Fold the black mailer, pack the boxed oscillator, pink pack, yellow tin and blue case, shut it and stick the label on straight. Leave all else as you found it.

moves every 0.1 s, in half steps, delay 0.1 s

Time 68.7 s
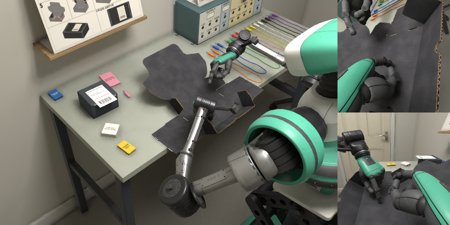C543 R548732540492572431409466475000t534578595i529611621m505540565r490537559l478537555e641726539 L530752504497600503487503401000t533422594i529391621m505460564r490463558l479463555e502720400

Rt519520485i498527479m499593549r494560561l490530548
Rt508521480m499612511r492604530l479576535 Li500502501
Rt504513484i499509491r494592500l483580511
Rt498507492i499504496l489554487
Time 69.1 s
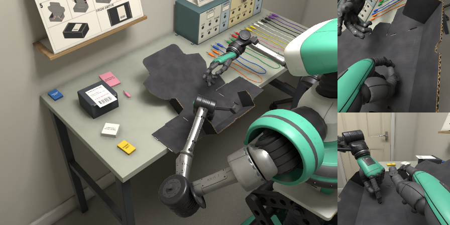C543 R548732540493572431409466475017t557597582i527639601m504619625r485589623l470564603e641726539 L530752504497600503487503401000t533422594i529391621m505460564r490463558l479463555e502720400

Rt500502498m500509492r500513490l499521485
R501504504t500500501i500501499r500509491l500508492
R518512521506504505500t500499502l501505495 Li501502502
R542524544519508513500t501499501m500500499
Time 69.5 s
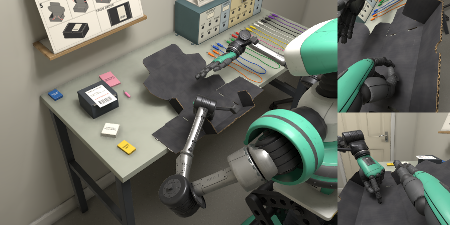C543 R548732540492572431409466475029t556604574i526643597m504654602r483640602l460621588e641726539 L530752504497600503487503401000t533422594i529391621m505460564r490463558l479463555e502720400

R558532559527510517500t501500500m500501498 Li501501501
R559534561529512519500m500500499e574500493 Li500501501
R559536561527512520500e572498490
R558536559529510519500t498501500m500499501 Li501500500
